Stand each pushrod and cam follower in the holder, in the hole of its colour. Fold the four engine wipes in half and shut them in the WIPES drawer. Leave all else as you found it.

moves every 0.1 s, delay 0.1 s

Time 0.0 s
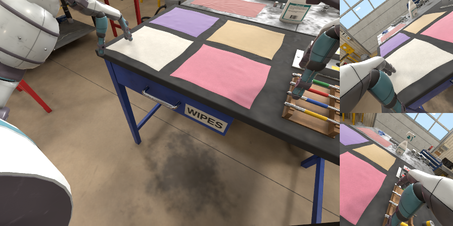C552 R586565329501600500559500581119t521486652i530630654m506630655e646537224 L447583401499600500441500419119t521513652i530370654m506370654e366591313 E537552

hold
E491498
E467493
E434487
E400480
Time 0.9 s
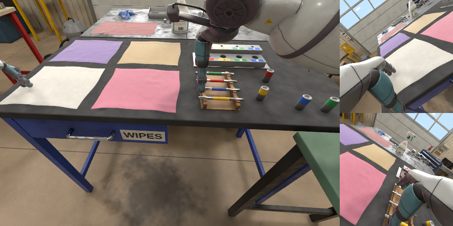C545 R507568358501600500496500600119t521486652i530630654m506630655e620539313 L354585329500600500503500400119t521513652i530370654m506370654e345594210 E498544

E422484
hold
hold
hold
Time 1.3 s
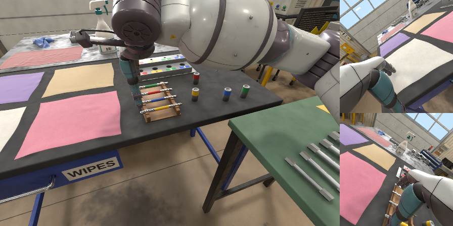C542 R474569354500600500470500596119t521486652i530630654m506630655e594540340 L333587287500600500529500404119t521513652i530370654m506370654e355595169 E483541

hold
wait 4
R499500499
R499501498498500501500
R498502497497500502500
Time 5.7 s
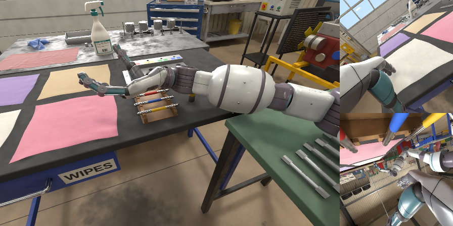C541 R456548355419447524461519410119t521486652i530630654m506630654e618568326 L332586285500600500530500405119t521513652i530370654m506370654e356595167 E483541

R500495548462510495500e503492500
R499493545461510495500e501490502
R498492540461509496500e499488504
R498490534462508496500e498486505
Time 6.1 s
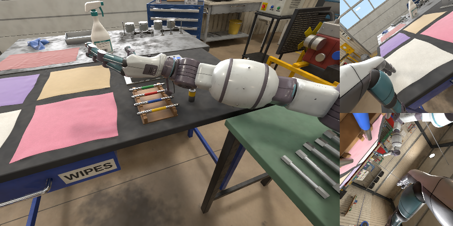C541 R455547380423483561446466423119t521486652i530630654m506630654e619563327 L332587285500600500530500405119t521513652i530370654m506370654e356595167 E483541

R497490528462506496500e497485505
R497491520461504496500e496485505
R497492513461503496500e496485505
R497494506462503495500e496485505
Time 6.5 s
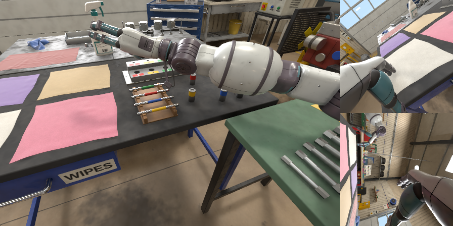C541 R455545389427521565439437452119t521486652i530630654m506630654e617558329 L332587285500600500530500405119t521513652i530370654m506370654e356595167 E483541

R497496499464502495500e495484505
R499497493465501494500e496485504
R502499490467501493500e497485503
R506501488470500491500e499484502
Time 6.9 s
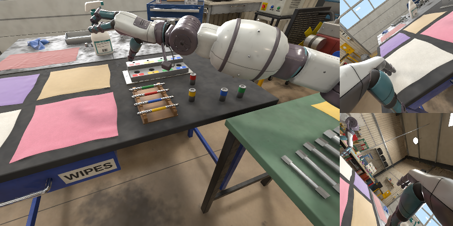C541 R454546387432558545432427492119t521486652i530630654m506630654e616550331 L332587285500600500530500405119t521513652i530370654m506370654e356595167 E483541

R512504489474500488500e500485501
R518507490480499486500e504486499
R522510492486498485500
R527513495490497485500
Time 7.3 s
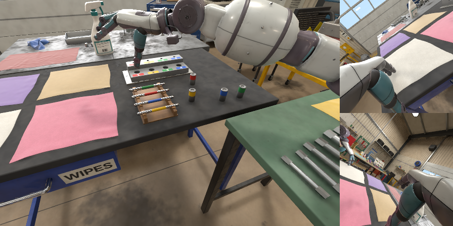C541 R461549382445581520420442515119t521486652i530630654m506630654e616544331 L332587285500600500530500405119t521513652i530370654m506370654e356595167 E483541

R531513497494495484500
R534514499497493484500
R536514499499492485500
R537513500499491486500
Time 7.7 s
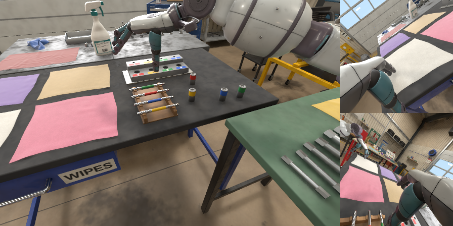C541 R478557380467594509407466511119t521486652i530630654m506630654e620541329 L332586285500600500530500405119t521513652i530370654m506370654e356595167 E483541

R537511499500490487500
R536509499500489488500
R535508498500489488500e506494496
R533507497500489490500e506493496
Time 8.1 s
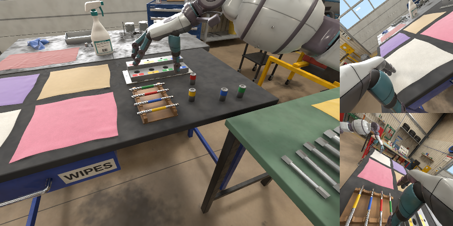C541 R492561379481598505402481497119t521486652i530630654m506630654e623541327 L332586285500600500530500405119t521513652i530370654m506370654e356595167 E483541

R531505497500489491500
R529503497500489492500
R527501497499490494500
R525501496499491495500
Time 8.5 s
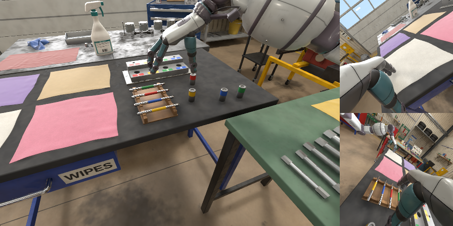C541 R506562377491600503402492481119t521486652i530630654m506630654e626539325 L332587285500600500530500405119t521513652i530370654m506370654e356595167 E483541

R522501496499491495500
R520500497499492496500e503496498
R517500498499493497500e503495498
R515500498499494497500
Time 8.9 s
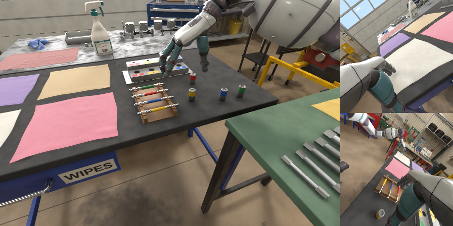C541 R516562375497600501405497469119t521486652i530630654m506630654e628539323 L332587285500600500530500405119t521513652i530370654m506370654e356595167 E483541

R513500498499494497500
R510499498500495498500
R507499498500497499500
R505500499
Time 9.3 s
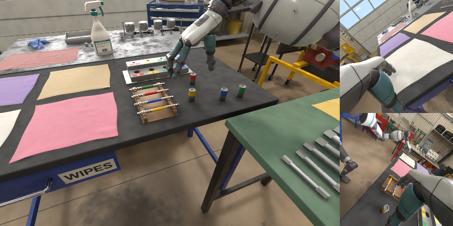C541 R522562374499600501408500461119t521486652i530630654m506630654e629538323 L332586285500600500530500405119t521513652i530370654m506370654e356595167 E483541

R502500500499499499500
hold
R499500500500500500500
hold
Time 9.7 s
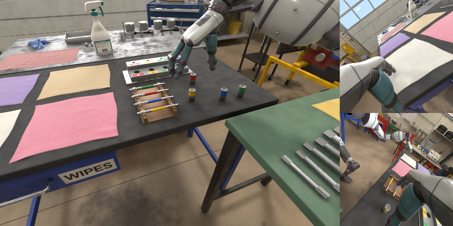C541 R522562374500600500408500460119t521486652i530630654m506630654e629538323 L332586285500600500530500405119t521513652i530370654m506370654e356595167 E483541

hold
R500501500t500502501i500498501m500497500
R500502500t500505501i500494501m500494500
R500503500t500509501i500491501m500491500
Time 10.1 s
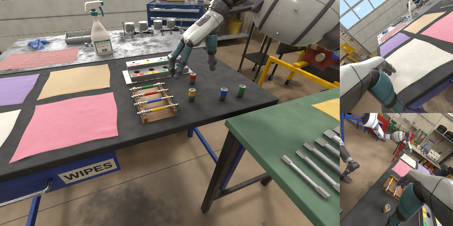C541 R522562374500600500408500460119t521487652i530628654m506629654e629538323 L332586285500600500530500405119t521513652i530370654m506370654e356595167 E483541

R500504500t500510501i500490500m500490500
R500505500t500511500i500490500m500489500
R501507500t500511500i500490500m500489500
R501508500t500511500i500490500m500489500
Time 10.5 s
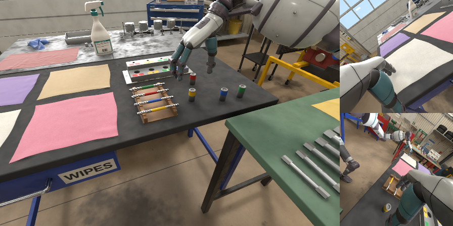C541 R522564374500600500408500460096t522500653i530615655m506616654e630539322 L332586285500600500530500405119t521513652i530370654m506370654e356595167 E483541

R500508500t500511500i500489500m500489500
R500508500t500511500i500489500m500489500
R500508499t500511500i500489500m500488500
R500508499t500510500i500489500m500488500
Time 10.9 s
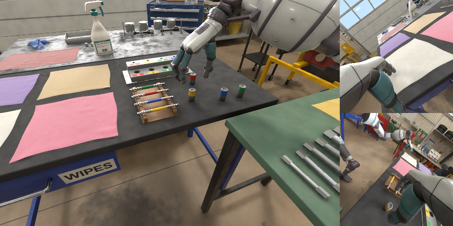C541 R523568374500600500408500460066t522515653i530600655m506601654e630541322 L332586285500600500530500405119t521513652i530370654m506370654e356595167 E483541

R500508500t500509500i500495500m500494500
R501509500t500502500i500495500m500495500
R501509500t500502500i500497500m500497500e501500499
R500508500t500503500e501500499
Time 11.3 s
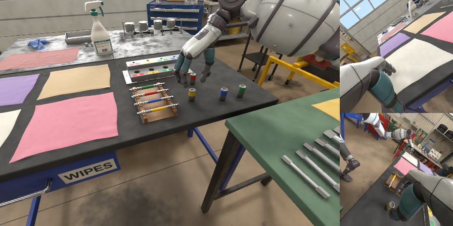C541 R523572374500600500408500460052t522522653i530594655m506593654e631542322 L332586285500600500530500405119t521513652i530370654m506370654e356595167 E483541

R500507500i500497500e500501500
R500509500t500501500i500499500e500502500
R500509500t500501500i500499500m500499500
R501508500i500501500m499500500
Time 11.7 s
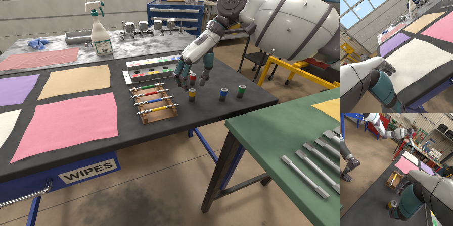C541 R523576374500600500408500460047t522524653i530591655m506591654e631543321 L332587285500600500530500405119t521513652i530370654m506370654e356596167 E483541

R501508500m499500500
R500508500m500501500
R499508500
R500507500m501500500
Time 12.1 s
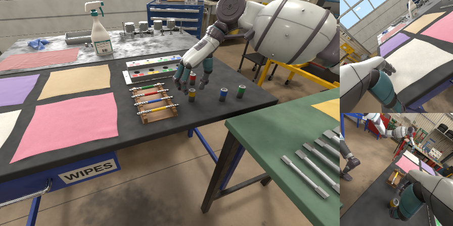C541 R523579374500600500408500460047t522524653i530591655m505591654e632544321 L332587285500600500530500405119t521513652i530370654m506370654e356596167 E483541

R500506499
R500505499
R500504500
R500503500
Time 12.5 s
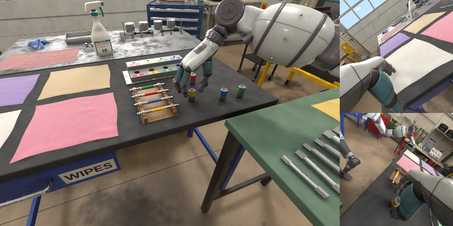C541 R523582374500600500408500460047t522524653i530591655m506591654e632545321 L332587285500600500530500405119t521513652i530370654m506370654e356596167 E483541

R500503500
hold
hold
R500500500
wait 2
Rt500504500i500496500m500497500
Rt500505500i500494500m500495500
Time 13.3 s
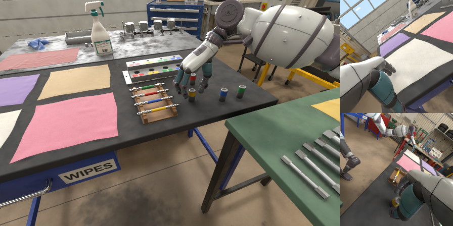C541 R523583374500600500408500460047t522524653i530591655m506591654e632546320 L332587285500600500530500405119t521513652i530370654m506370654e356595167 E483541

Rt500505500
Rt500505500i500494500m500495500
Rt499504500i500494500m500495500
Rt499504500i500494500m500495500
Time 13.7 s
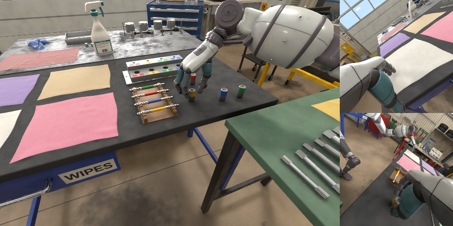C541 R523583374500600500408500460036t522530653i530585655m506586654e632546320 L332587285500600500530500405119t521513652i530370654m506370654e356595167 E483541

Rt500505500i500494500m500495500
Rt500505500i500494500m500495500
Rt500505500i500494500m500495500
Rt500505500i500494500m500495500
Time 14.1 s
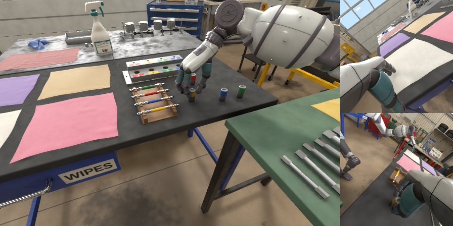C541 R523583374500600500408500460024t522535653i530578655m506580654e632546320 L332587285500600500530500405119t521513652i530370654m506370654e356595167 E483541

Rt500505500i500494500m500495500
Rt500502500i500498500m499500500
Rt500508498i500495498m500498499
Rt501515495i500491496m500496498
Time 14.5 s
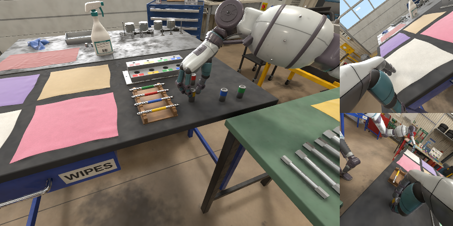C541 R523583374500600500408500460018t521537654i530573656m506576655e632546320 L332587285500600500530500405119t521513652i530370654m506370654e356596167 E483541

Rt502519494i500488495m500494497
hold
Rt502517495i499489496m501492497
hold
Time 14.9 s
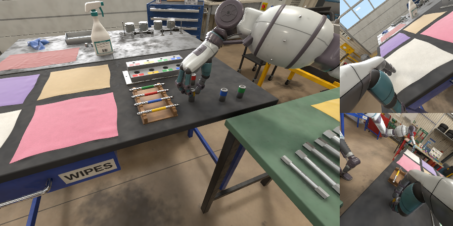C541 R523583374500600500408500460014t521540653i530571654m505577654e632546320 L332587285500600500530500405119t521513652i530370654m506370654e356595167 E483541

Ri499490497
hold
hold
R500495500
R500489500
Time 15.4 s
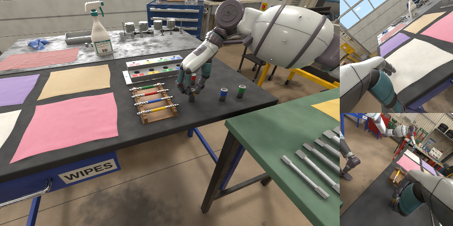C541 R523583374500600500408500460014t522540653i530571654m506576655e632546320 L332587285500600500530500405119t521513652i530370654m506370654e356595167 E483541

R500478500
R499470500e496487504
R495467504e492485507
R491471511
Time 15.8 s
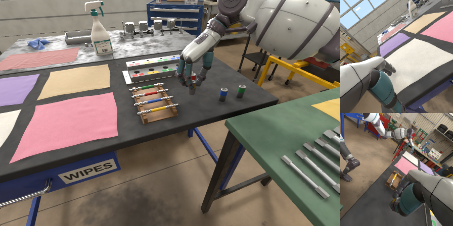C541 R522572374500600500408500460014t522540653i530571654m506576655e631542321 L332586285500600500530500405119t521513652i530370654m506370654e356595167 E483541

R483482521
R475494530
R471499534e462496523
R470500534e460495522
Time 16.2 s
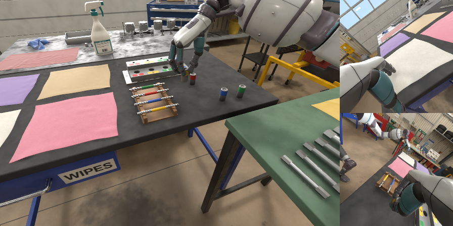C541 R512566386500600499408499460014t522540653i530571654m506576655e617539330 L332586285500600499530500405119t521513652i530370654m506370654e355595167 E483541

R470499534e461495519
R471500534e458495519
R471500534e457495517
R470499534e455494515
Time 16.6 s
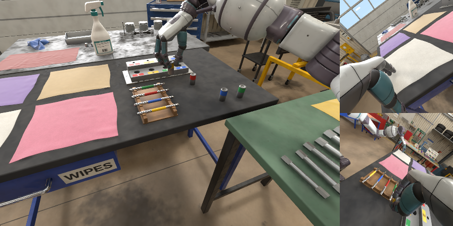C541 R501566399500600499408499460014t522540653i530571654m506576655e603538337 L332587285499600500530500405119t521513652i530370654m506370654e356595167 E483541

R471500534e452493514
R471500534e450491512
R472500532
R474500529
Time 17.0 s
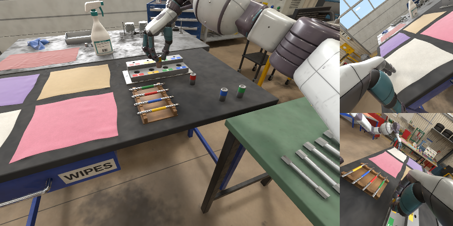C541 R488565413500600499408499460014t522540653i530571654m506576655e582534343 L332586285499600499530500405119t521513652i530370654m506370654e356595167 E483541

R480504523
R487509516
R494512509
R498513504
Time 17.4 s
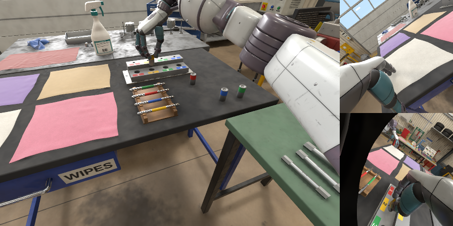C541 R481568422500600499408500460014t522540653i530571654m506576655e563533345 L332586285500600500530500405119t521513652i530370654m506370654e356595167 E483541

R500511502
R500506501
R500502500
R500500499
